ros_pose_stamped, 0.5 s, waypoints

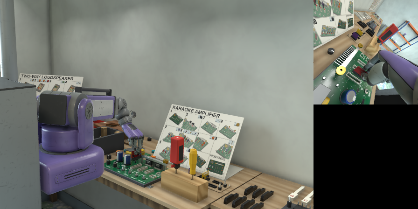R 515 138 96, 0 -1 -100, 0 -100 1, 0, tips 15 42 122, 23 54 121, 5 53 123, -8 29 64, -17 31 57. Base. Camera -557 -982 646, 72 67 -21, 69 -73 3
pose: {position: {x: 0.5148, y: 0.1379, z: 0.0965}, orientation: {x: 1.000, y: 0.002, z: -0.001, w: 0.004}}
gripper: {position: 0.0000}
thumb: {thumb_x: 0.0149, thumb_y: 0.0418, thumb_z: 0.1218}
index: {index_x: 0.0231, index_y: 0.0539, index_z: 0.1209}
middle: {middle_x: 0.0053, middle_y: 0.0531, middle_z: 0.1226}
ring: {ring_x: -0.0078, ring_y: 0.0291, ring_z: 0.0644}
little: {little_x: -0.0170, little_y: 0.0313, little_z: 0.0567}
base: {forward: 0.0000, left: 0.0000, turn_left: 0.000}

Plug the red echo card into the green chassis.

pose: {position: {x: 0.5161, y: 0.1382, z: 0.0884}, orientation: {x: 1.000, y: 0.011, z: -0.003, w: -0.011}}
thumb: {thumb_x: 0.0177, thumb_y: 0.0621, thumb_z: 0.1120}
index: {index_x: 0.0220, index_y: 0.0461, index_z: 0.1180}
middle: {middle_x: 0.0053, middle_y: 0.0424, middle_z: 0.1169}
ring: {ring_x: -0.0080, ring_y: 0.0294, ring_z: 0.0631}
little: {little_x: -0.0160, little_y: 0.0307, little_z: 0.0583}
base: {forward: -0.0001, left: -0.0002, turn_left: 0.000}
